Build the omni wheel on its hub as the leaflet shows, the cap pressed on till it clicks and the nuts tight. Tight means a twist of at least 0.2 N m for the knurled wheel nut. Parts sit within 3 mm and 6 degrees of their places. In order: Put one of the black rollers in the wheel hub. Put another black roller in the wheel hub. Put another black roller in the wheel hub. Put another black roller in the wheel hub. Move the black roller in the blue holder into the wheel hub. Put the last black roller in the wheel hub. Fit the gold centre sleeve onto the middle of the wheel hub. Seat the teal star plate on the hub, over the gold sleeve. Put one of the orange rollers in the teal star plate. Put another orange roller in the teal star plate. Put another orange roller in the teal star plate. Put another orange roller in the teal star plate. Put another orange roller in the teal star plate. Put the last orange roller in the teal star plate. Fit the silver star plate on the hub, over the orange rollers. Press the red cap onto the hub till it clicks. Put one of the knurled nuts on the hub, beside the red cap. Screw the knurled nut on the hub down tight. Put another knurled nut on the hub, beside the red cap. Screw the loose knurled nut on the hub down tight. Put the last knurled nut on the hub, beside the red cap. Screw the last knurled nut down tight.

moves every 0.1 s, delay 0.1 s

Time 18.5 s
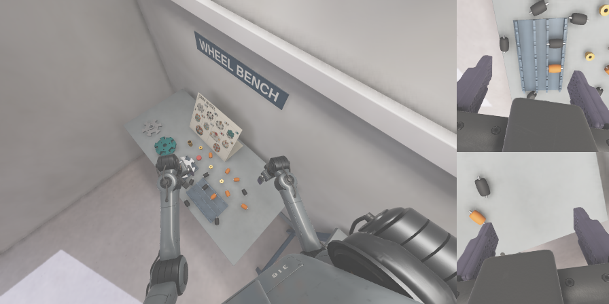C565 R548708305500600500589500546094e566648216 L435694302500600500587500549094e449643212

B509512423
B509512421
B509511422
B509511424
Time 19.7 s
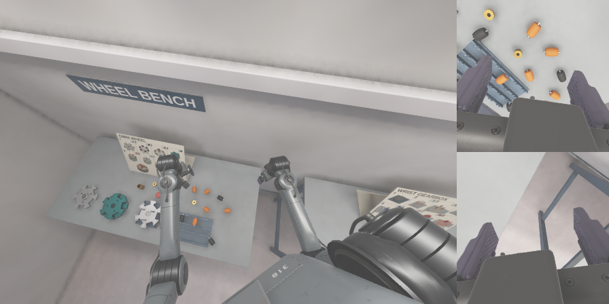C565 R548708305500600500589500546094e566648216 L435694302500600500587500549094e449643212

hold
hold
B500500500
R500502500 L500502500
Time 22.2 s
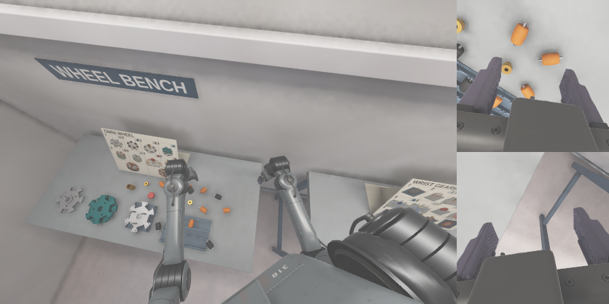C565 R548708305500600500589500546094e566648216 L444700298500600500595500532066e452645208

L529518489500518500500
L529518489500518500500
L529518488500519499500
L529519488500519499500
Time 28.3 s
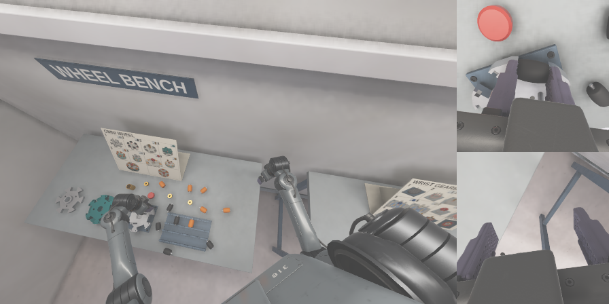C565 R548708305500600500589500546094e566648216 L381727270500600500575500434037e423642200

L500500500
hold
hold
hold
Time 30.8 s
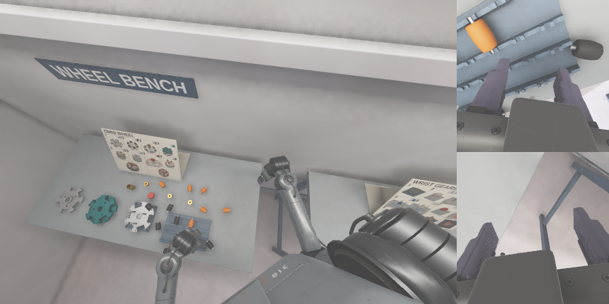C565 R548708305500600500589500546094e566648216 L454720231500600500568500427057e446644146

L530508484
L520509490500501500500
L510506496
hold
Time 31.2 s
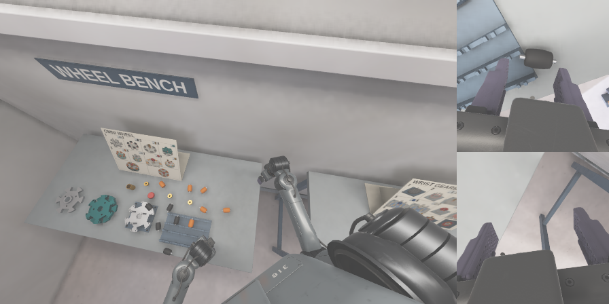C565 R548708305500600500589500546094e566648216 L468724223500600500567500426057e434641145

hold
L504506501503500501500
L506512503505500503500
L502515502504500504500
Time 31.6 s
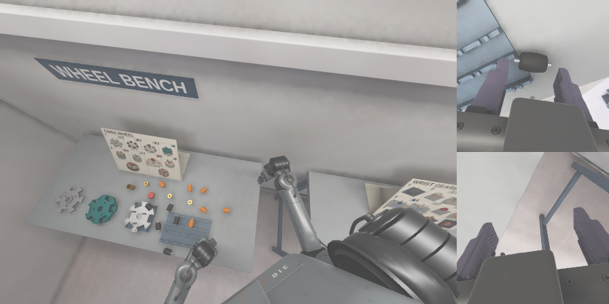C565 R549708305500600500589500546094e566648216 L470725223499600502567502425057e430641147

L501515501502500502500
L501510500501500501500
hold
hold
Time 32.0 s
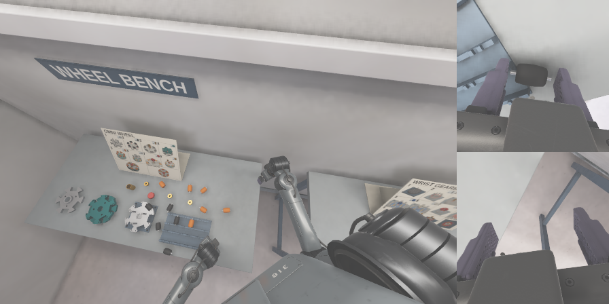C565 R548708305500600500589500546094e566648216 L471731223495600506567508426057e423641154

L500502500500501499467
L501502500
hold
hold
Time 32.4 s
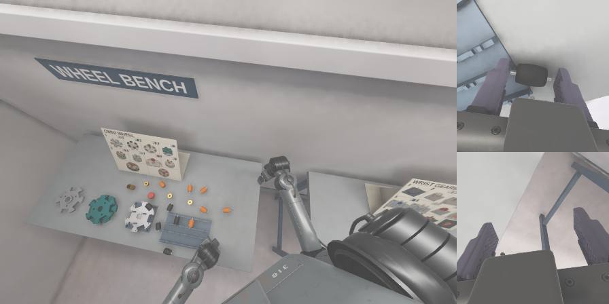C565 R548708305500600500589500546094e566648216 L470731224495600507566509426054e422641154

hold
hold
hold
hold
L500490499497499498500
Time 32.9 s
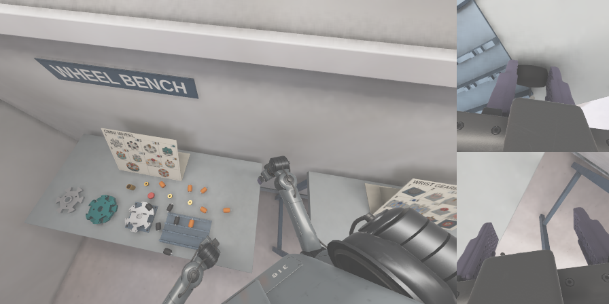C565 R548708305500600500589500546094e566648216 L471731224495600507566508425037e422641154

L496480500495497496500
L481477504496493496500
L465479508497488498500
L453483509498484499500
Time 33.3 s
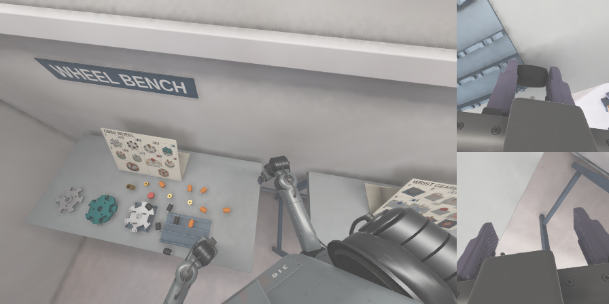C565 R549708305500600500589500546094e566648216 L467724224500600502570501429037e433642146

L449489510499482500500
L447491511499482501500
L446491512500482501500
L447491512500481501500
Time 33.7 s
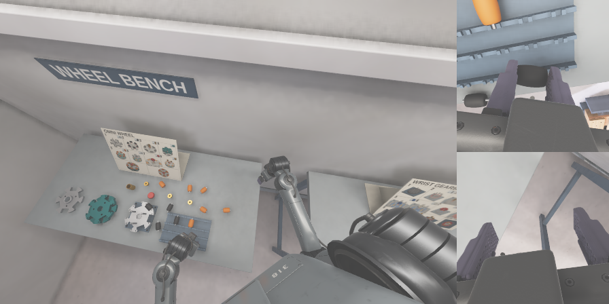C565 R548708305500600500589500546094e566648216 L446719228501600499586499449037e456644144

L447491512500481501500
L448491513500482501500
L448491513500482501500
L447490514500482501500
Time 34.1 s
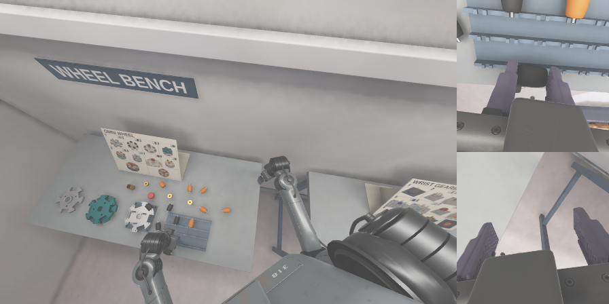C565 R548708305500600500589500546094e566648216 L423715233501600499597499475037e467648159

L447490514500482501500
L447490513500482501500
L447490512500482501500
L448491512500482501500
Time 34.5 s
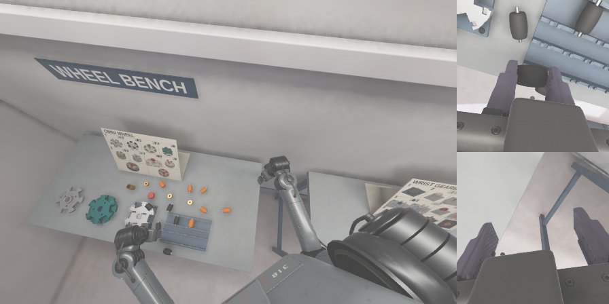C565 R548708305500600500589500546094e566648216 L401712238501600499600499502037e461651175

L449493511500482501500
L458509509500485501500
L470527506500489501500
L484532502500494501500
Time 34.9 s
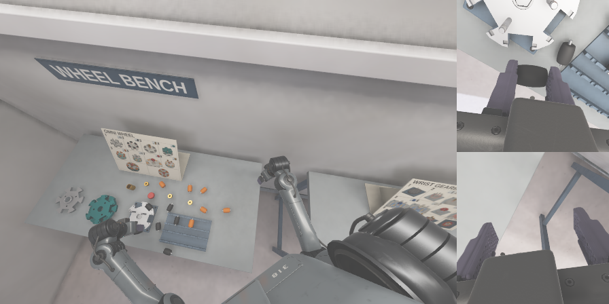C565 R548708305500600500589500546094e566648216 L380711243501600499596500528037e446650185

L494526501
L500515501
hold
hold
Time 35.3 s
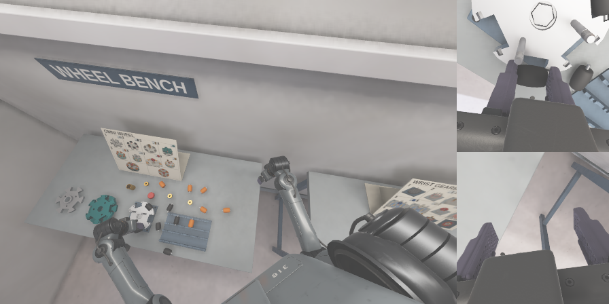C565 R548708305500600500589500546094e566648216 L375722244500600499594500533037e439649185

hold
L500506500
L500512501
L499512501
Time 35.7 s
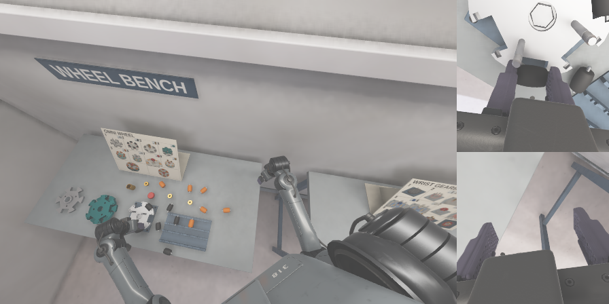C565 R548708305500600500589500546094e566648216 L375724244500600499594500533037e439649184

L500510501501500499520
L500506500
L500502500500500500500
hold
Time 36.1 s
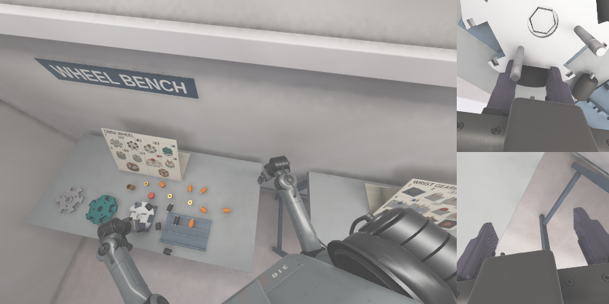C565 R548708305500600500589500546094e566648216 L375727244501600500595499533037e437649185

hold
L500500500
hold
hold
L500490500
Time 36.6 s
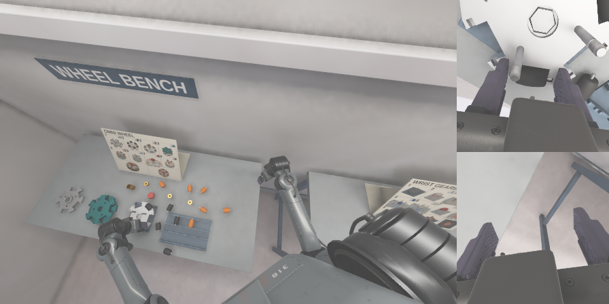C565 R548708305500600500589500546094e566648216 L375727244500600500595500533057e437649185

L502479499500501500500
L509472494500504500500
L517471487500508500500
L527482480500512500500
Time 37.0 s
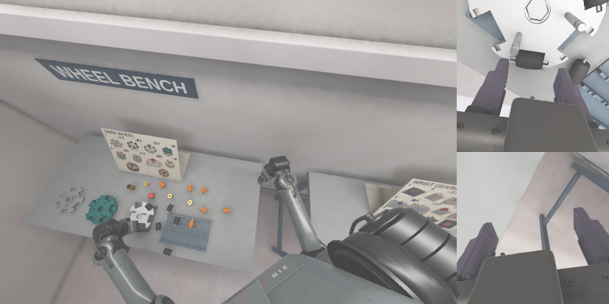C565 R548708305500600500589500546094e566648216 L378718242500600500596500529057e442650184

L534496475500516500500
L538505473499518500500
L538509473499517500500
L537511474500517500500
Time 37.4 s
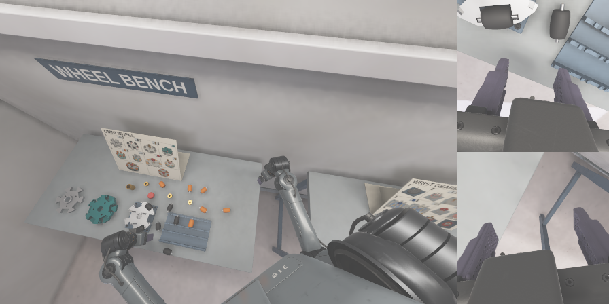C565 R548708305500600500589500546094e566648216 L392716231500600500600500505057e456651175

L536511473500517499500
L536511474500517499500
L533511476500516500500
L525511481500512500500
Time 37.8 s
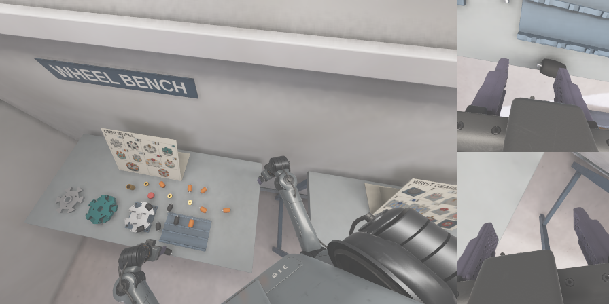C565 R548708305500600500589500546094e566648216 L406720221500600500598500482057e466648160

L516511488500507499500
L508507496
L502502499500501500500
L500500500
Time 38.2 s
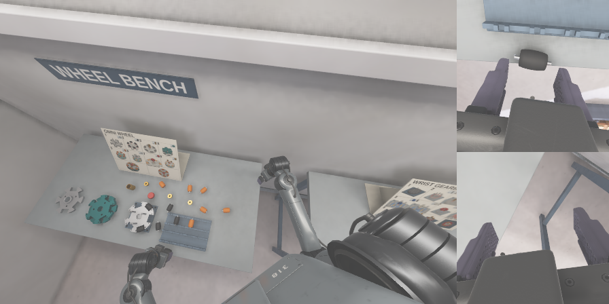C565 R548708305500600500589500546094e566648216 L414724215500600500595500470057e466645150

hold
L500501500
L500508501
L500514501501501500500
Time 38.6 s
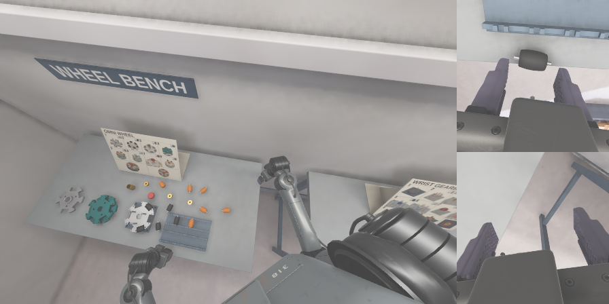C565 R548708305500600500589500546094e566648216 L414725215500600500595500470057e465645149

L500516500
L500514499
L500508500
hold
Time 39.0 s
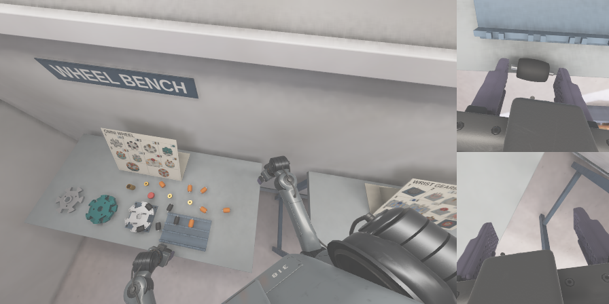C565 R548708305500600500589500546094e566648216 L414731215500600500595500469057e460645147

L500500501
L500500500500500500467
L500500500
hold
hold
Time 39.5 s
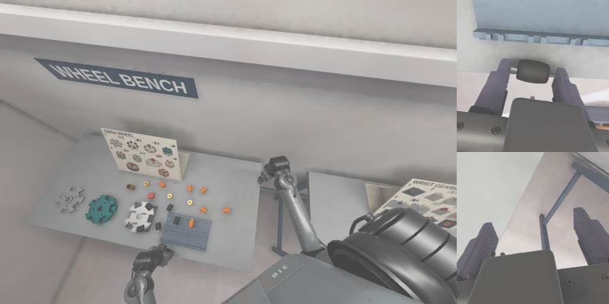C565 R548708305500600500589500546094e566648216 L414732215500600501595500469046e460645147

hold
hold
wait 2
L498489502
L495477506500498500500
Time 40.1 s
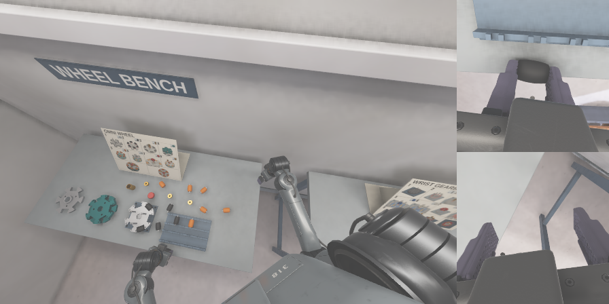C565 R548708305500600500589500546094e566648216 L414732215500600501595500469037e460645147

L486472517499494500500
L476472528499491500500
L468476537500489500500
L466480539500488500500
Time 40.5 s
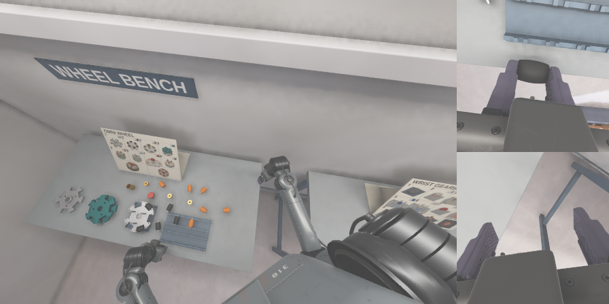C565 R549708305500600500589500546094e566648216 L410722220500600500597500474037e465648159

L465482539499487500500
L465482540499487500500
L465483540500487500500
L466484539500487501500
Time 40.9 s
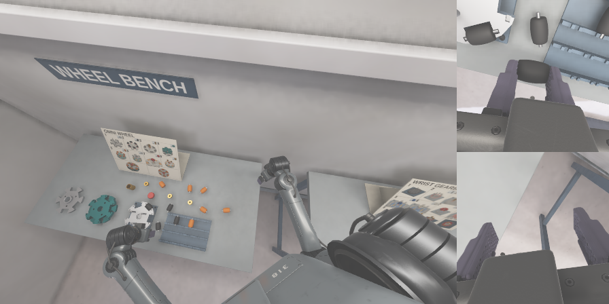C565 R548708305500600500589500546094e566648216 L393712240501600500600499495037e455651179

L465488540500487501500
L464493541500487500500
L464497542501487500500
L466502540501487501500
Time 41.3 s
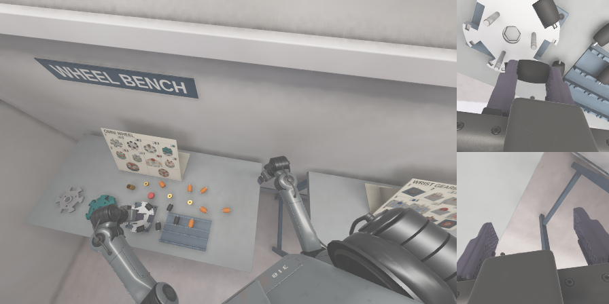C565 R548708305500600500589500546094e566648216 L380707256500600499599500513037e438648194

L472517533501489501500
L480532523500493500500
L490534511500496500500
L497527504
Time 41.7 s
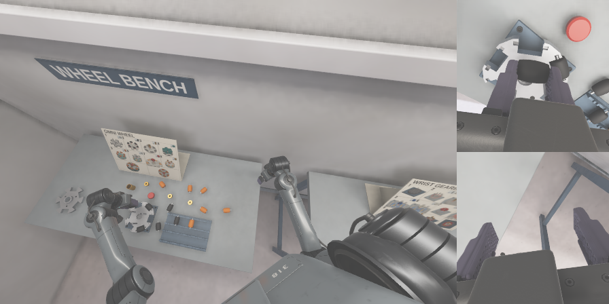C565 R548708305500600500589500546094e566648216 L366714273501600499595499531037e422639207

L501516500
hold
hold
L500500500
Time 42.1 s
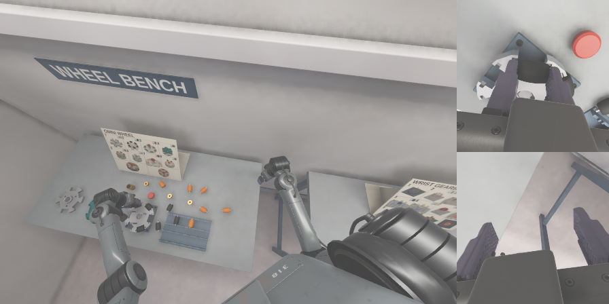C565 R548708305500600500589500546094e566648216 L365722273500600500594500533037e419637209

L500502500
L500507500
L500512500500500501500
L500513500
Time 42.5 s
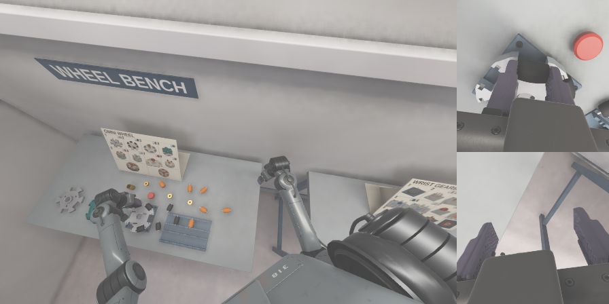C565 R548708305500600500589500546094e566648216 L365724274500600500595500533037e419636209

L500511499501499500520
L499506500
L500503500500500500500
hold
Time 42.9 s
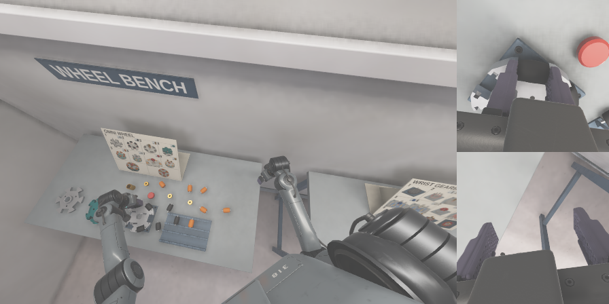C565 R548708305500600500589500546094e566648216 L365728273500600500594500533037e417635210

hold
hold
hold
hold
L500489500
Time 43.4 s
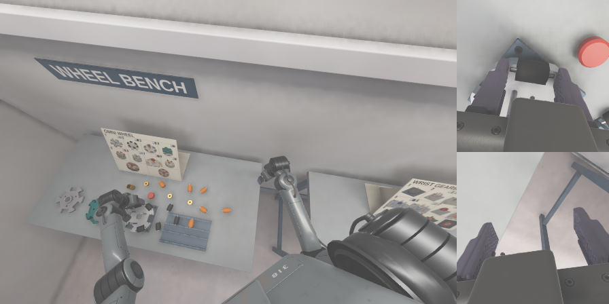C565 R548708305500600500589500546094e566648216 L365728273500600500594500533057e417635211

L501477500
L507467500500496500500
L516463499500492500500
L526473498500488500500
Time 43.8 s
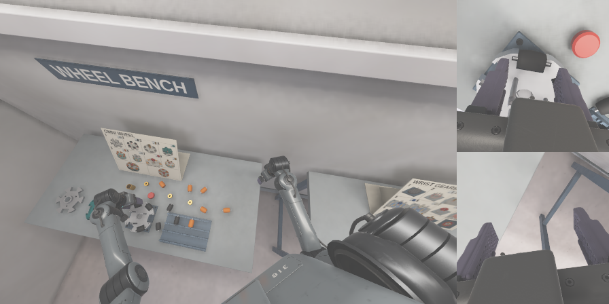C565 R548708305500600500589500546094e566648216 L366719273500600500593500535057e421639207

L532487497499484499500
L535497497499482499500
L535502497500481500500
L536507497500482500500
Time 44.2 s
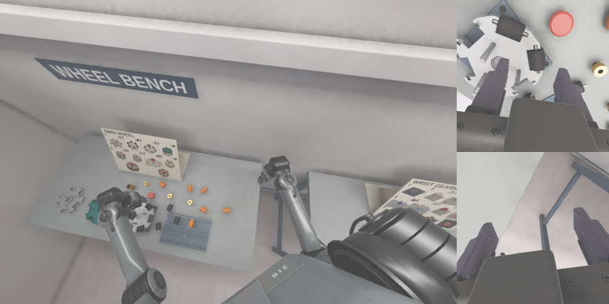C565 R548708305500600500589500546094e566648216 L378711272500600500583500555057e433645201

L535511497500482500500
L535513498500482500500
L534515498500482500500
L534516497500483500500
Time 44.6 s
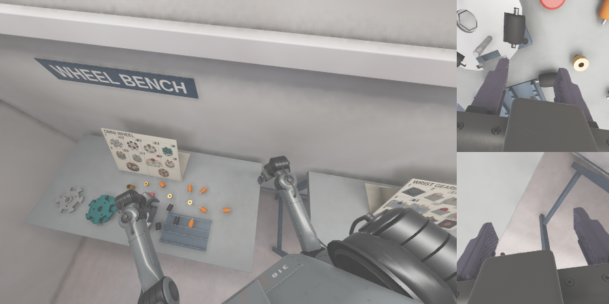C565 R548708305500600500589500546094e566648216 L394715271500600500564500576057e443648195

L532516497500484499500
L524515498500487499500
L515513499500492500500
L507508500500496500500
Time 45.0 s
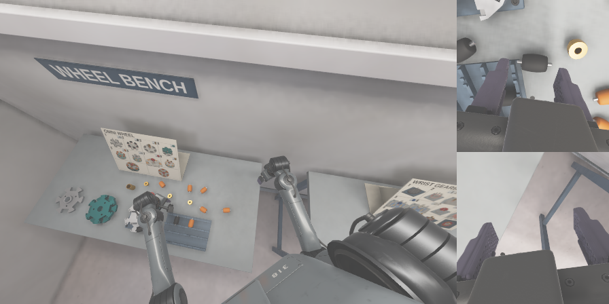C565 R549708305500600500589500546094e566648216 L407722270500600500544500590057e449650191

hold
L500500500
hold
L501501500
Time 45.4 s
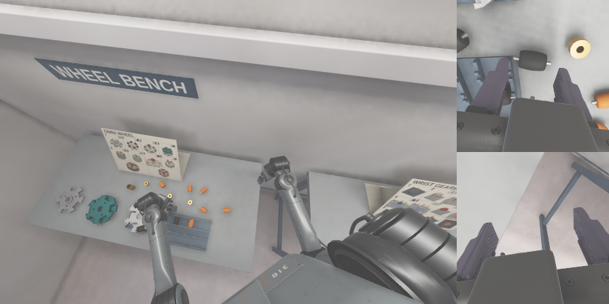C565 R548708305500600500589500546094e566648216 L409724269500600500541500591057e450650191

L502508502500499501500
L502515504500498501500
L501516503
L501514502500499500500
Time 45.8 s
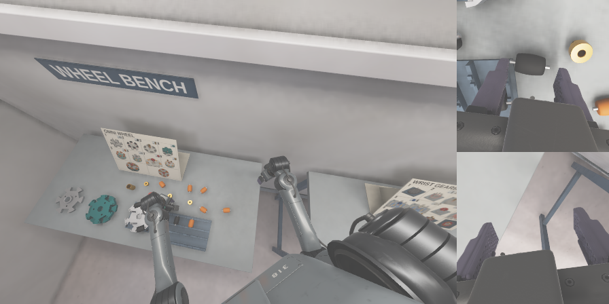C565 R548708305500600500589500546094e566648216 L410728270499600500540500592057e450649192

L500508501
hold
L500500500
L500500500500500500467
hold
L500500500
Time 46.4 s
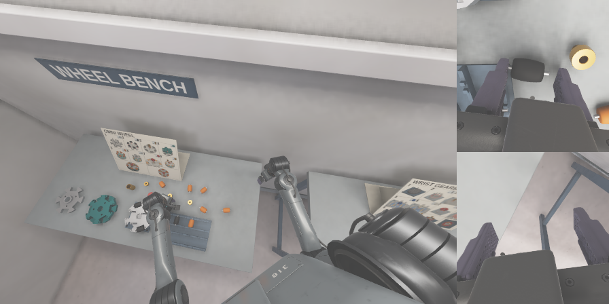C565 R548708305500600500589500546094e566648216 L410731271500600500539500592057e449649194

hold
hold
hold
hold
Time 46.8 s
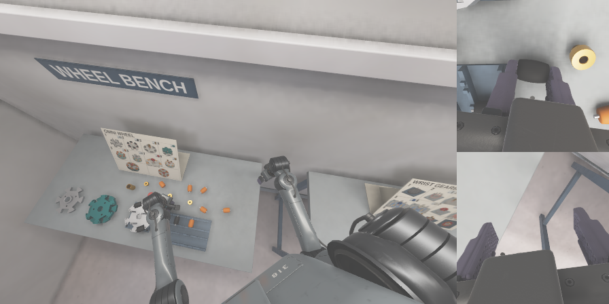C565 R548708305500600500589500546094e566648216 L410731271499600500539500592037e449649194

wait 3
L499492499
L497482498500499499500
L489474492500497499500
L480471487500495500500
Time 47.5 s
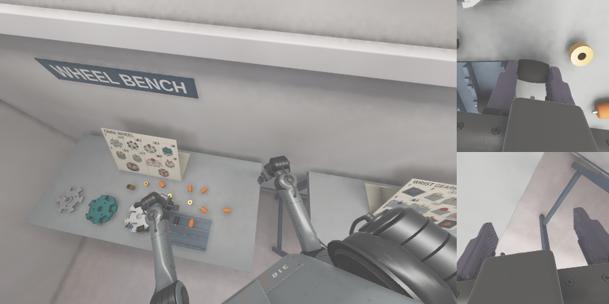C565 R548708305500600500589500546094e566648216 L409728270500600500538500592037e450649193

L473472481500493500500
L469475478500492500500
L467477477500491500500
L468482478499491500500
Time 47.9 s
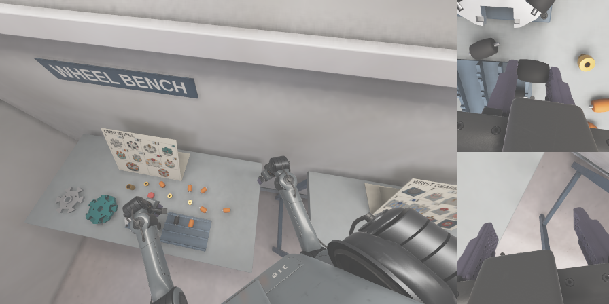C565 R548708305500600500589500546094e566648216 L398715263500600501529499596037e449650188

L475503483499493500500
L483523489500496500500
L492527494500498500500
L497520498
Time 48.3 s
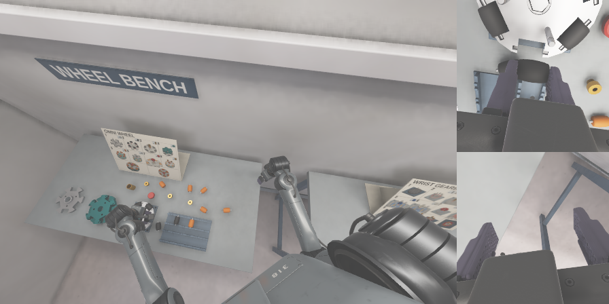C565 R548708305500600500589500546094e566648216 L387716255501600500519500598037e447650189

L499510500
L500503500
hold
hold
L500507500
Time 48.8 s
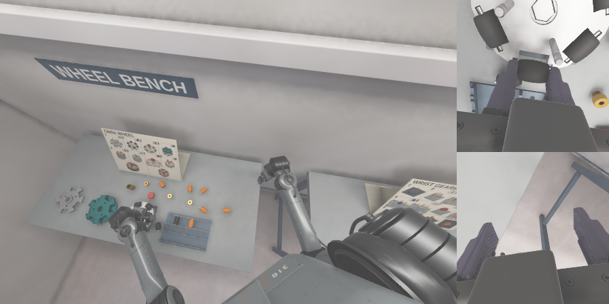C565 R548708305500600500589500546094e566648216 L386722255500600500518500598037e446650190

L500514500
L501514500
L500510501500500501520
L500506501
